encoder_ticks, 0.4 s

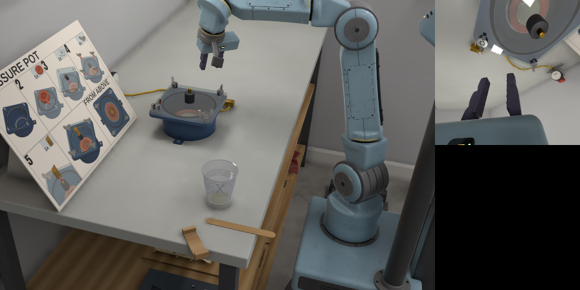R joints 42 9 50 86 -48 93 30, 509 -32 158, 22 -20 -96, 73 68 3, 32. Torso joints 256. Camera 132 1173 732, 22 -81 -55, -96 -29 3
2526,2151,2622,3026,1502,3103,2385,32,256

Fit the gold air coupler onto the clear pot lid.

2685,2021,2569,3141,1800,2900,1908,32,256
